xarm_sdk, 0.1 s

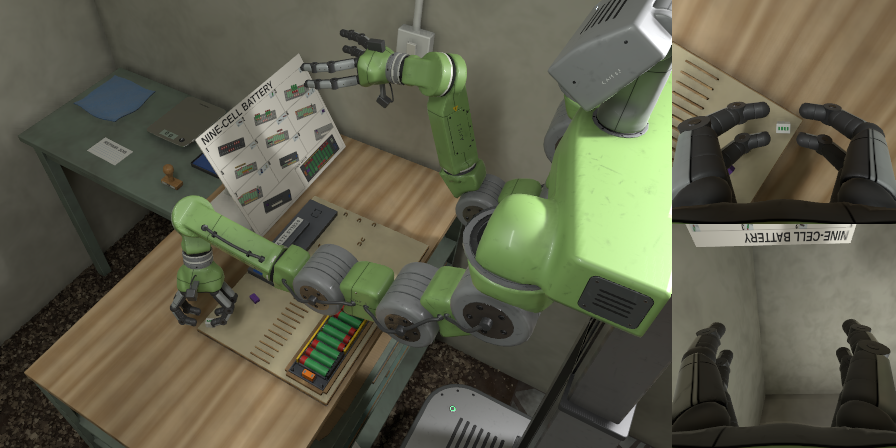R 612 -181 458, 98 0 -18, 0 100 0, 126, tips 18 -74 147, 18 74 147, -18 74 147, -18 -74 147. L 642 279 57, -17 30 -94, 87 50 0, 29, tips 18 22 131, 18 -22 131, -18 -22 130, -18 22 130. Base. Camera 51 703 1120, 35 -57 -75, -85 -52 0
right.set_servo_cartesian([612.4, -181.3, 458.5, -179.1, 79.8, -179.2])
right.set_gripper_position(850)
right.move_thumb(18.4, -73.8, 146.7)
right.move_index(18.4, 73.7, 146.7)
right.move_middle(-18.4, 73.7, 146.7)
right.move_ring(-18.4, -73.7, 146.7)
left.set_servo_cartesian([642.3, 279.2, 56.6, -179.8, -20.2, 119.7])
left.set_gripper_position(192)
left.move_thumb(18.4, 22.3, 130.5)
left.move_index(18.4, -22.2, 130.5)
left.move_middle(-18.4, -22.4, 130.3)
left.move_ring(-18.4, 22.4, 130.3)
base.move(0.0, 0.0, 0.0)

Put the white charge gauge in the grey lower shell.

right.set_servo_cartesian([612.5, -181.2, 458.4, -179.0, 79.8, -179.2])
left.set_servo_cartesian([641.9, 278.5, 45.9, -179.8, -20.2, 119.7])
left.move_thumb(18.4, 22.4, 130.5)
left.move_index(18.4, -22.1, 130.6)
left.move_middle(-18.4, -21.6, 130.2)
left.move_ring(-18.4, 21.6, 130.2)
base.move(0.1, -0.1, 0.0)
